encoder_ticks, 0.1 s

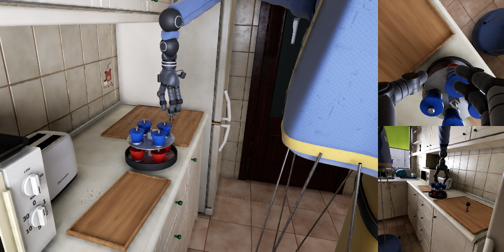R joints 110 40 -125 119 -63 2 17, 657 -225 1090, 1 0 -100, -84 54 0, 46, tips 0 -35 176, 15 33 178, -15 33 178. Torso joints 904. Base. Camera 156 759 1462, 35 -86 -38, -92 -39 4
3295,2506,621,3400,1327,2071,2243,46,0,-35,176,15,33,178,-15,33,178,904,0,0,2048

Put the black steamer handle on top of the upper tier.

3283,2553,626,3388,1311,2063,2079,46,0,-35,176,15,33,178,-15,33,179,904,0,0,2048
